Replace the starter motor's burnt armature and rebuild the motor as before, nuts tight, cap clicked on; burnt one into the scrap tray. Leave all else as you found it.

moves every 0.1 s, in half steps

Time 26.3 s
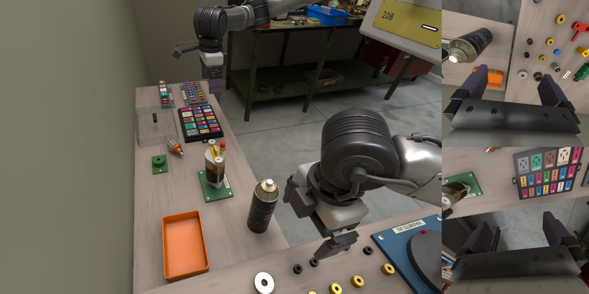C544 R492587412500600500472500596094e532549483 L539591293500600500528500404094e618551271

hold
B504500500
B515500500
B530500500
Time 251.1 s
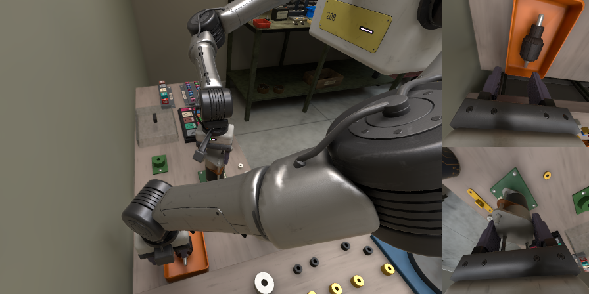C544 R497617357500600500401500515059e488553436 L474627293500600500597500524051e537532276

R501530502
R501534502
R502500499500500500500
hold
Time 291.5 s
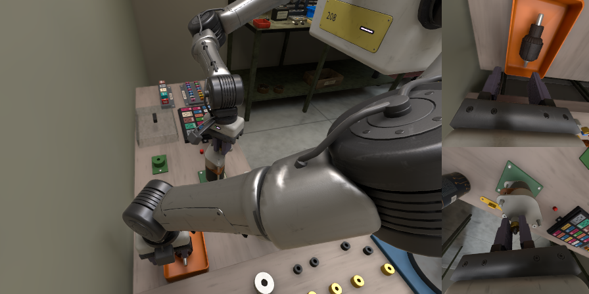C544 R503610358500600500421500561016e489555439 L474627293500600500597500524051e537532276

R498498501500608500500
R500498500500608500500
R500498500500608500500e519530503
R500498500500606500500
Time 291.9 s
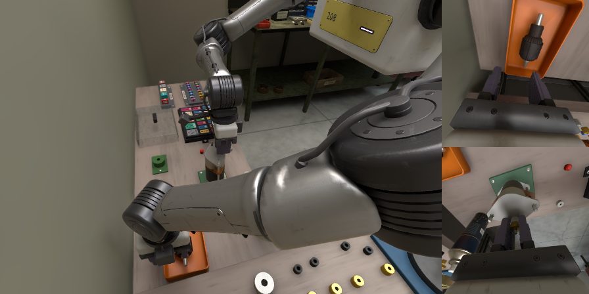C544 R503610359500600500491500600016e493562440 L474627293500600500597500524051e537532276

R500498500500608500500
R500498500500608500500
R500498500500600500510
R500498500500562500507e512516499
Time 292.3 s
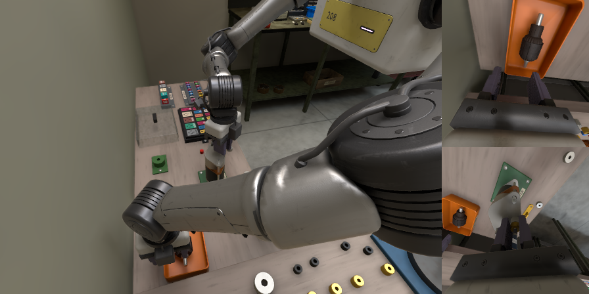C544 R503610359500600500558500581016e499571440 L474627293500600500597500524051e537532276

hold
R498498501500502500500
R500500500500492500500
R500500500500454500500
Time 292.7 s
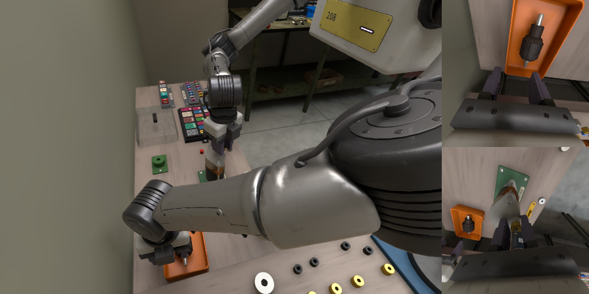C544 R503609358500600500570500571023e499570440 L474627293500600500597500524051e537532276

R500500500500414500500
R500500500500396500500
R500500500500392500500e472460497
R500500500500392500500
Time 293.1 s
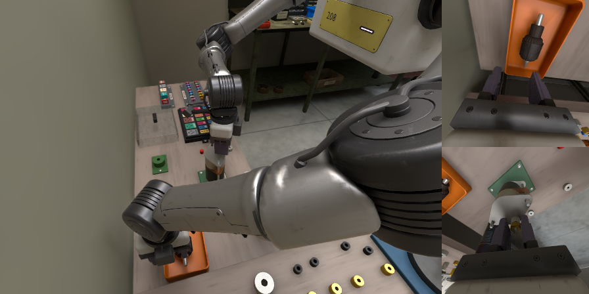C544 R503609358500600500516500599023e494563440 L474627293500600500597500524051e537532276

R498500501500392500500
R500500500500392500500
R500500500500394500500e479462493
R500498500500394500500
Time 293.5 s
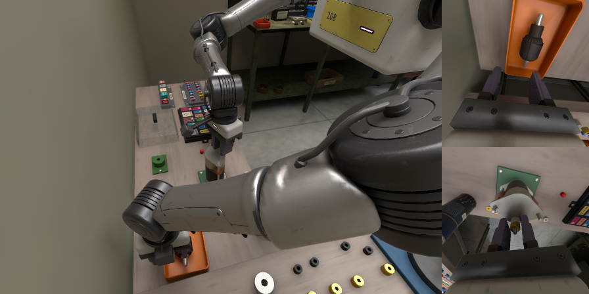C544 R503609358500600500430500572023e489555439 L474627293500600500597500524051e537532276

R500498500500394500500
R502500499500392500500
R500500500500392500500
R500500500500392500500e485464492
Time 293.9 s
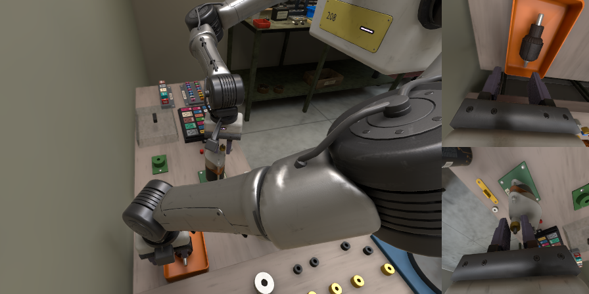C544 R503609358500600500400500498023e486549437 L474627293500600500597500524051e537532276

R500500500500392500500
R500498500500392500500
R500498500500392500500
R500500500500394500500
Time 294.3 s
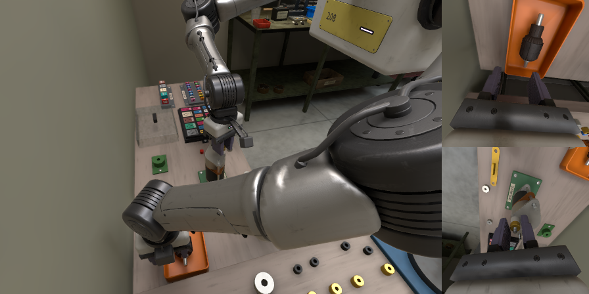C544 R503609359500600500426500433023e484542435 L474627293500600500597500524051e537532275

R500500500500392500500e493470490
R500500500500392500500
R500500500500392500500
R500500500500394500500
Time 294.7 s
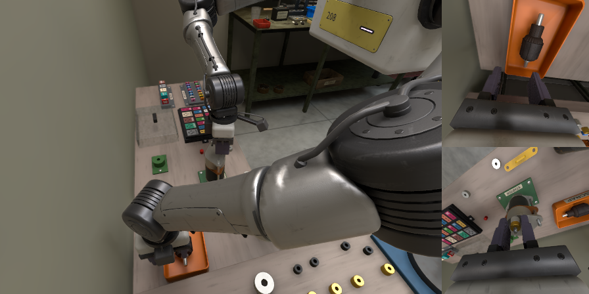C544 R503609359500600500509500400023e483536433 L474627293500600500597500524051e537532276

R500500500500394500500e495472489
R500498500500392500500
R500498500500398500477
R500500500500438500500
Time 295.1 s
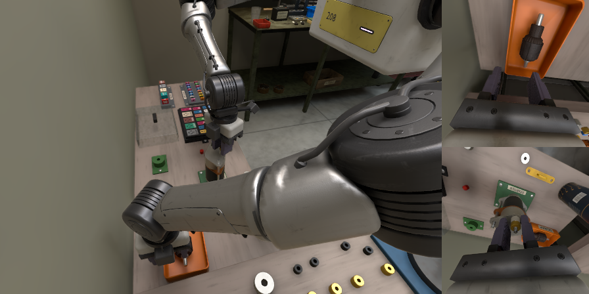C544 R502609359500600500578500437023e482531431 L474627293500600500597500524051e537532276

R500500500500480500500
R500500500
hold
hold
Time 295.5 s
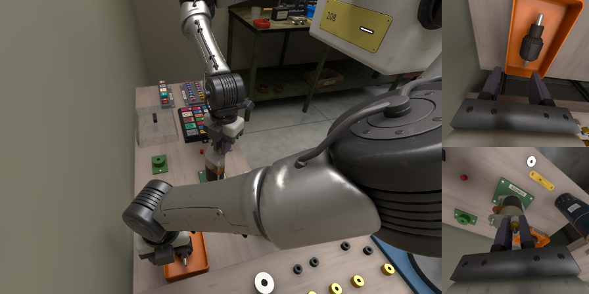C544 R503609359500600500583500444016e482531431 L474627293500600500597500524051e537532275

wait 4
R500502500
hold
hold
R500502500500544500500
R500502500500590500500
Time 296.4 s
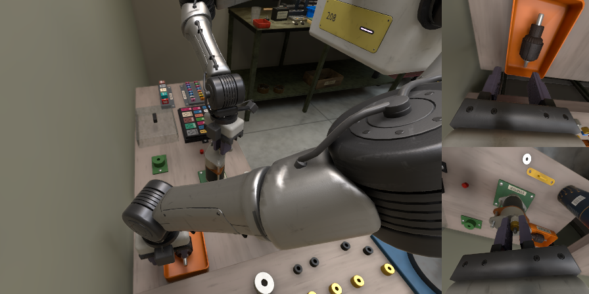C544 R503609358500600500568500427016e482532431 L474627293500600500597500524051e537532276

R500502500499606498500e503520510
R500502500499608498500
R500502500500608500500
R500502500500608500500
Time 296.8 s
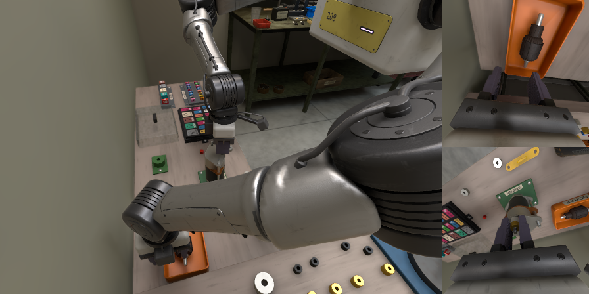C544 R503609358500600500493500400016e483536433 L474627293500600500597500524051e537532276

R500502500500608500500
R500502500500608500500e505522511
R500502500500608500500
R500502500500608500500
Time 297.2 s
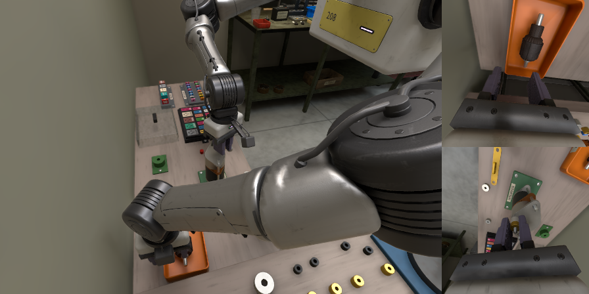C544 R503609358500600500429500430016e484542435 L474627293500600500597500524051e537532276

R500502500500608500500
R500502500500608500500
R500502500500610500500
R500502500500610500500e511530509
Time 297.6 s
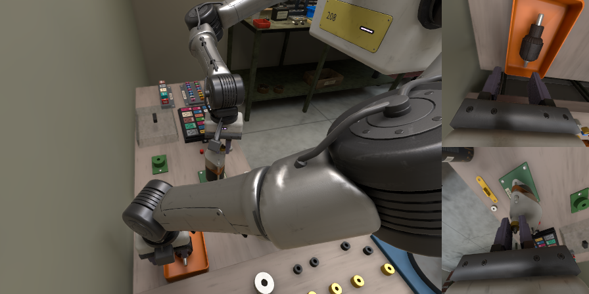C544 R503609358500600500400500503016e486549437 L474627293500600500597500524051e537532276

R500502500500612500500
R500502500500612500500
R498502501500610500500
R498502501498610501500e517532508
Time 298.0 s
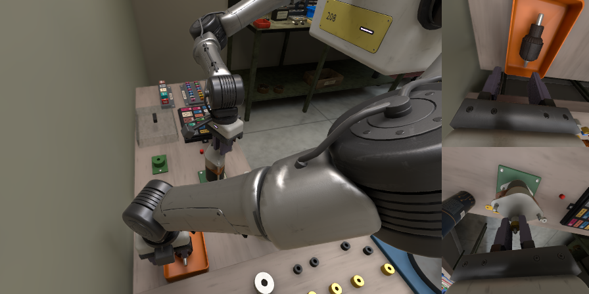C544 R503609358500600500442500582016e490556439 L474627293500600500597500524051e537532275

R498504501498610501500
R498502501499610498500
R501502502499610498500
R501504502500610500500e524534504
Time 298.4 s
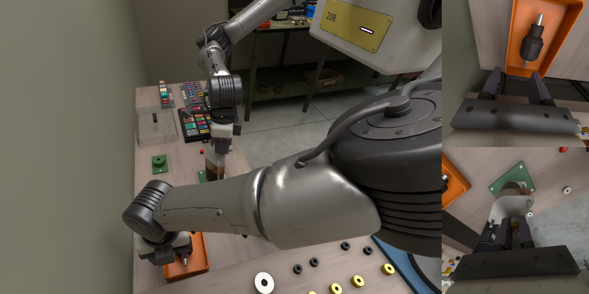C544 R502609358500600500510500599016e494564440 L474627293500600500597500524051e537532275

R501504502500610500500
R501504502500602500500
R502504499500564500500
R502504499500524500500
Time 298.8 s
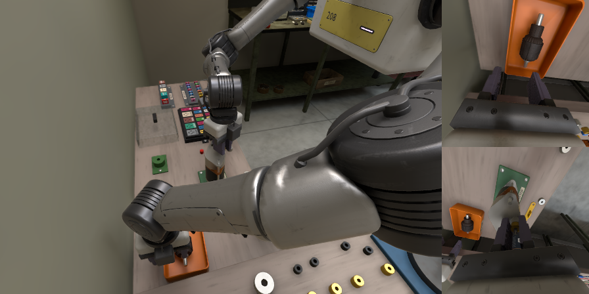C544 R502609359500600500571500570016e499571440 L474627293500600500597500524051e537532276

R500504500500506500500
hold
R500500500500500500500
hold
hold
hold
R500500500500500500510
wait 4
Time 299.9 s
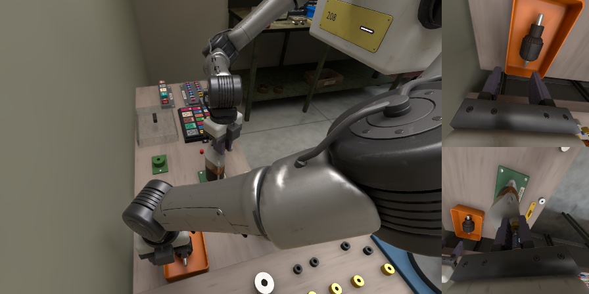C544 R502609359500600500572500570016e500571440 L474627293500600500597500524051e537532276

hold
hold
hold
hold
R502482499500494500500
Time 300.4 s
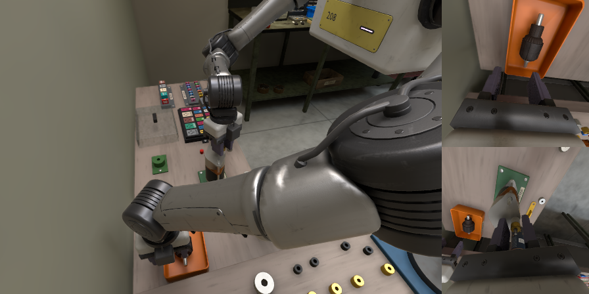C544 R502609359500600500572500570026e500571440 L474627293500600500597500524051e537532276

R504460499500488500514
R517448493500472500500
R536450488500454500500e478464479
R561480479500448500500e479462471
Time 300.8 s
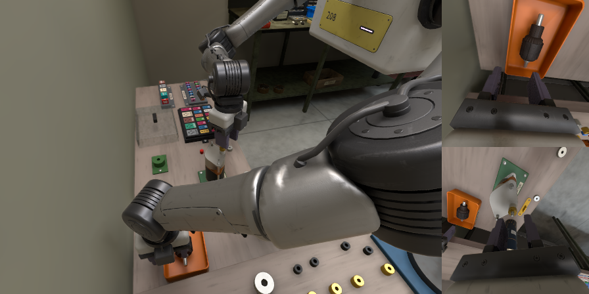C544 R507600357500600500555500583037e496566437 L474627293500600500597500524051e537532276

R576520475500450500500e497486461
R574558475500450500500e515512465
R561580479500450500500
R538594487500450500500
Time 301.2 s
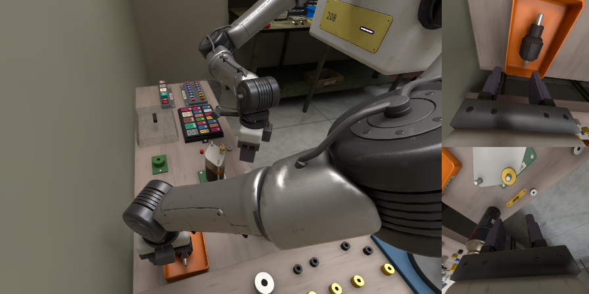C544 R522610352500600500519500598040e498566430 L474627293500600500597500524051e537532276

R521602492500450500500e530534496
R508606498500454500500e527532499
R504604499499456498500e522524496
R500584500500464500500e517516495
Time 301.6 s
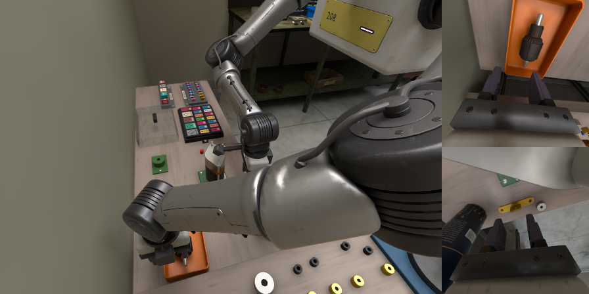C544 R525630351500600500487500599040e504573428 L474627293500600500597500524051e537532276

R498560501498474501500e513512496
R498534501498486501500
hold
hold
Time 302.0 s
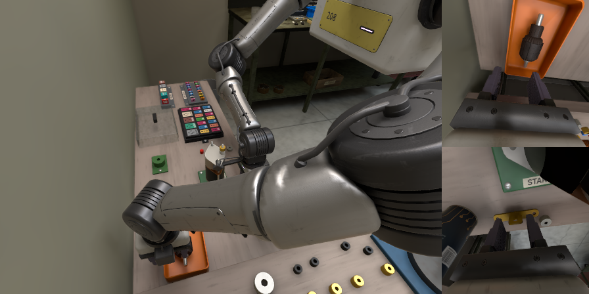C544 R524642351500600500471500596040e506574428 L474627293500600500597500524051e537532276

hold
hold
hold
R500512500500500500496
R501524502
